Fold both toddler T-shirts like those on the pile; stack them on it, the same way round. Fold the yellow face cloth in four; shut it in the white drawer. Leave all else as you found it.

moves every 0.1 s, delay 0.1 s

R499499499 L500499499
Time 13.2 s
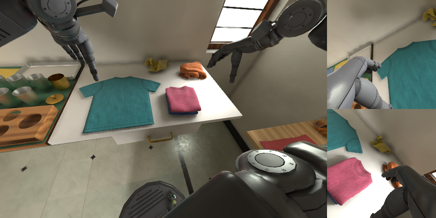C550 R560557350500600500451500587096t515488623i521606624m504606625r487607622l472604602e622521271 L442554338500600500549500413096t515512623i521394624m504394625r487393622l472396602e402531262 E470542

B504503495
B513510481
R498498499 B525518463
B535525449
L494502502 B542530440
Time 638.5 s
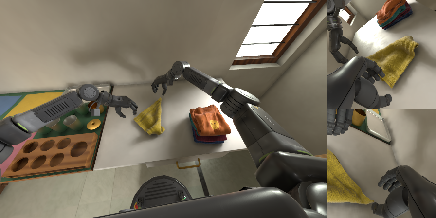C550 R492620385494600502407493537040t515520625i521574625m504575625r488575622l472577609e569575318 L451621342508600503406509466040t515481624i521425625m504426625r487426622l472423609e379572272 E492548

hold
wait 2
R502499500
L502499500
hold
hold
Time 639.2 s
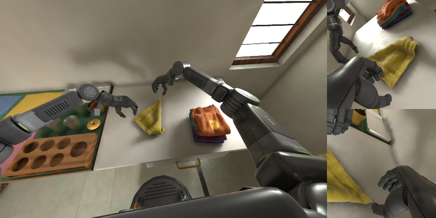C550 R492620385494600502407493537040t515520625i521574625m504575625r488575622l472577609e569575318 L452621342508600503406509466040t515481624i521425625m504426625r487426622l472423609e379572273 E492548

hold
R500500498500498500500 L503500499500497500500t500497500i500502500m500502500r500502499l500502500
R500503498500497499500 L505502499500493500500t500495499i500501500m500501500
R500507499500495498500 L508505499500489500500t501484497i500507499m500504499r500502500
R500509500500493498500 L510507500500485500500t500498500i500501500m500501500
R500511500500492498500 L510509500500483500500t500490498i500506499m500504499
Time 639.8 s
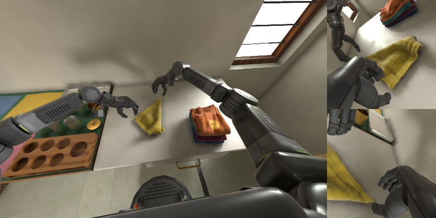C550 R492622385495600502406495532040t515520625i521574625m504575625r488575622l472577609e566576319 L454623342508600503411509456028t516472623i521429625m504428625r487427622l472425609e379572272 E492548

R500512499500492498500 L509510500501483500500t499507502i500498501m500499501
R500512499499492498500 L508511500501483500500e501501501
R500513499499492499500 L507512500500484500500
R500514499500494499500 L505513500500488500500
R501515499 L504514499500493500500
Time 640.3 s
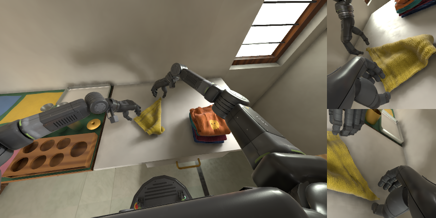C550 R492629385498600500402498519040t515520625i521574625m504575625r488575622l472577609e559577319 L457629343506600506427509432034t515477625i521428626m504428626r487428622l472425609e379574272 E492548

R501512499 L503513499
R501509499500500500500 L502509499
R501505499 L501505499
hold
hold
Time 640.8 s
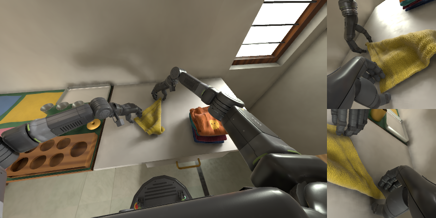C550 R492634385498600501402498518040t515520624i521574625m504575625r488575622l472577609e558579319 L458633343506600506430509430034t515478625i521428626m504428626r487428622l472425609e380576272 E492548

Rt500503500i500497500m500497500r500497500l500497500 L502501500501500499500t500496500i500503500m500504500r500503500l501503500
Rt500506500i500495500m500495500r500495500l500495500 L503501501t500493500i500506500m500506500r500506500l501506500
Rr500495500l500495500 L503502501502500498500
Rt500505500i500495500m500495500r500495500l500495500 L503502502502500498500t500493500i500506500m500506500r500506500l500505500
Rt500505500i500495500m500495500r500495500l500495500 L502502501502500498500t500493500i500506500m500506500r500506500l500505500
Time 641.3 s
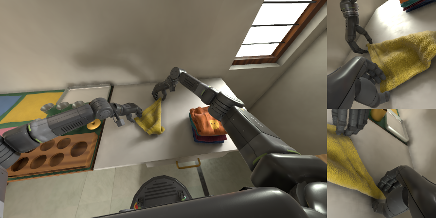C550 R492634386499600501402499518030t515525625i521569625m504569625r488570622l472572609e558579319 L459633344508599508430512430024t515473625i521434626m504434626r487434622l473431609e380577272 E492548

Rt500505500i500495500m500495500r500495500l500495500 L502502501503500498500i500506500m500506500r500506500l500505500
Rt500505500i500495500m500495500r500495500l500495500 L501502500503500497500t500493499i500506499m500506499r500506500l500505500
Rt500505500i500495500m500495500r500495500l500495500 L501502500503500497500t500492499i500506499m500506499r500506500l500505500
Rt500505500i500495500m500495500r500495500l500495500 L502502501502500497500i500506500m500506500r500506500l500505500
Rt500506500i500495500m500495500r500495500l500495500 L502502501503500497500t500495500m500505500r500506500l500505500
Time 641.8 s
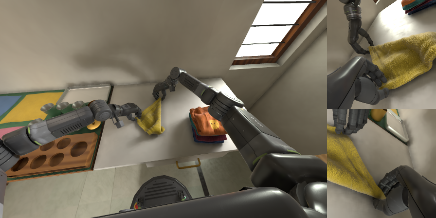C550 R492634386499600501402499518016t515530625i521561625m504562625r488562622l472564609e558579319 L460634345513598512431518430006t515464624i521443625m504443625r487443622l472439609e380578271 E492548

Rt500506500i500495500m500495500r500495500l500495500 L502501501503500497500t500496500i500504500m500505500r500506500l500505500
Rt500506499i500495500m500495500r500495500l500495500 L501501500503500498500t500495500i500506500m500505500r500506499l500505500
Rt500507499i500495500m500495500r500495500l500495500 Lt500494500m500505500r500506499l500505500
Ri500494500m500495500r500495500l500495500 Lt500492500i500507499m500506500l500505500
Rt500504500i500494500m500495500r500495500l500495500 Lt501488496i499508497m500504498l500506500
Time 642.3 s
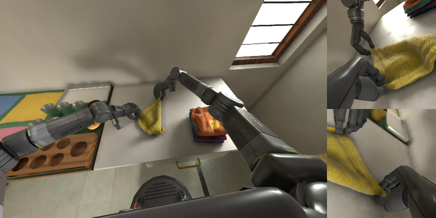C550 R492634386499600501402499518002t515538624i521555626m504554625r488554622l472556609e558579319 L461633345516597516431522431001t515463626i521446627m504448627r487452621l472447609e379579270 E492548

Rt500505500i500493499m500495500r500495500l500495500 L501503499500500500500t503470487i498518493m501509495
Ri500493498m500494500r500495500l500495500 Lt506456475i497526487m502514491
Ri500495498m500499499r500496500l500496500 Lt507452471i497529485m502515491
Rt502520492i498487495m501494497 L500502500m502515492
Rt504536482i497479490m501490494 Lm504513493
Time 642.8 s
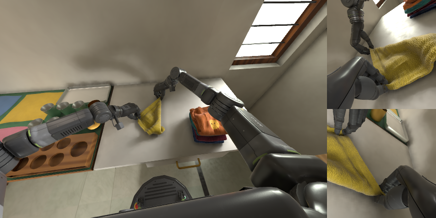C550 R492634386498600501402498518000t515538626i522551626m504551626r488548622l472550609e558579319 L461633345516597516431523431000t514460625i522448626m502450625r487453621l472451609e379579270 E492548

Rt506547472i496473486m502486493
hold
Rt507544473m503489494
Rm503488493
hold
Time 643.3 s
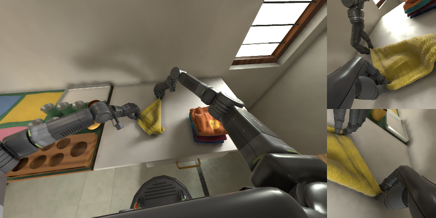C550 R492634386499600501402498518000t515542624i522551626m503549625r488547622l472549609e558579319 L461633345516597516431523431000t514460625i522448626m502450625r487453621l472451609e379579269 E492548

hold
R500495498 L499497499
R500489497 L499491499
R500480496 L499482501
R500473495 L498473502499500501500
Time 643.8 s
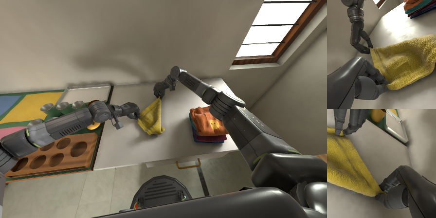C550 R492630385499600501402498518000t515542624i522551626m506549626r488547622l472549609e560578319 L460630345516597516431522431000t514459625i522448626m502450625r487453621l472451609e379578269 E492548

R501469494501501501500 L497469502500500502500
R501468493502502501500e518488501 L496468503501499502500
R502468492503504502500e522488500 L496469504502499502500
R503469492504505503500 L494469505503499502500
R504470492504505503500 L492469506503499503500
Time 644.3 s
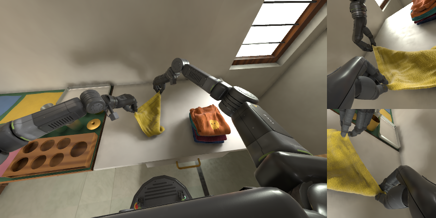C550 R492615382496600505403495522000t515542624i522551626m506549626r488547622l472549609e570573319 L458616347513598518431522431000t514459625i522448626m502450625r487453621l472451609e377571270 E492548

R504470492504505503500 L491470507503499503500
R503469492504505503500 L492470509503498503500e498484503
R504470492504506503500 L492470509503498502500
R503470492504506502500 L492470509503499502500
R503470492504505502500 L492470509503499503500
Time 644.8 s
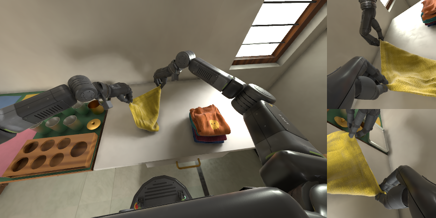C550 R494601379493599513406489531000t515542624i522551626m506549626r488547622l472549609e579569317 L453601352508597523432522430000t514459625i522448626m502450625r487453621l472451609e376564271 E492548

R502470492504505502500 L493469509504498503500
R503470493505506502500 L494469508503498502500
R502470493505506502500e511486498 L495470508503498502500
R503470493505506502500 L495470508503498502500
R502469492504506501500 L495470508503498502500
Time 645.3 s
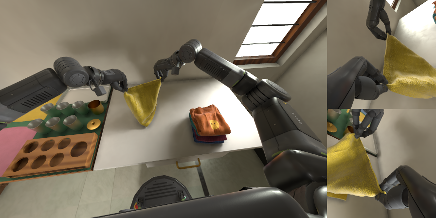C550 R495586376491597522409483539000t515542624i522551626m506549626r488547622l472549609e585563316 L449586357503596528433523429000t514459625i522448626m502450625r487453621l472451609e376558273 E492548

R502469493504506501500 L495469508503499502500
R501469493505506501500 L495469508503499502500
R502470493505506501500 L495469508503498501500e504485506
R502470493505506501500 L496469508503498501500e503484504
R502469493505507502500 L496469508503498502500
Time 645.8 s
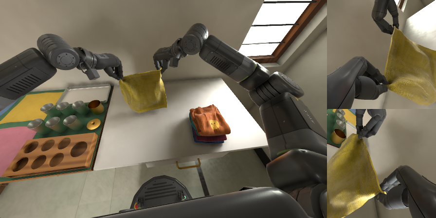C550 R495571373492595530414478547000t515542624i522551626m506549626r488547622l472549609e587557316 L447571362500594533435525429000t514459625i522448626m502450625r487453621l472451609e378551275 E492548

R502472494504506502500 L497473507503498502500
R501479495503504501500 L497479506
R501486497502502500500 L498486504502499501500
R500494498501501500500
hold
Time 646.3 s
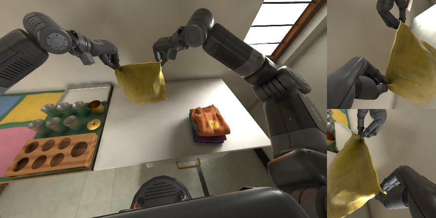C550 R496563372493593535418474551000t515542624i522551626m506549626r488547622l472549609e587553316 L445563365497593536435526428000t514459625i522448626m502450625r487453621l472451609e379548277 E492548

L501499499500500500500
R501499499
hold
hold
L500499498
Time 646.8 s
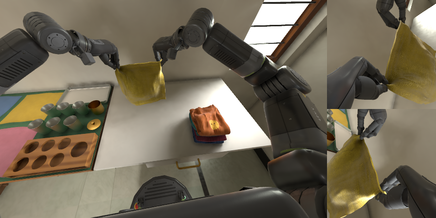C550 R496563372493593535418474551000t515542624i522551626m506549626r488547622l472549609e587553316 L445563365497593536435526428000t514459625i522448626m502450625r487453621l472451609e379548277 E492548

hold
hold
hold
hold
hold
